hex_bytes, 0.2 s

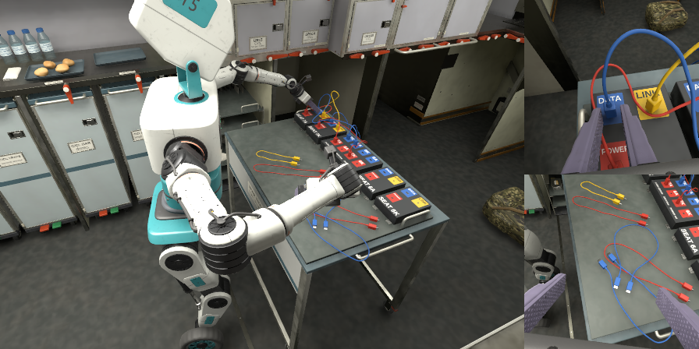R 182 660 691, -2 78 63, 100 0 3, 128. L 308 854 1582, 65 72 27, 38 0 -92, 26. Base. Camera 1728, 1 64 77, 100 -1 0

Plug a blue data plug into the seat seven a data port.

80080080080080080000080E7FB768800800800CC6800800800
